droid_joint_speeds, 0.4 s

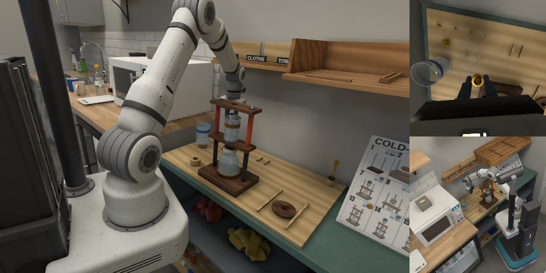R joints -32 35 91 0 54 1, 553 312 179, 1 1 -100, 52 -85 0, 27. Torso joints 491. Base. Camera -2 -472 520, 43 81 -40, 89 -46 4

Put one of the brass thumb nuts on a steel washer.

[-0.02, -0.46, 0.15, 0.00, 0.30, 0.05, 0.87, 0.000, 0.000, 0.000, 0.000]
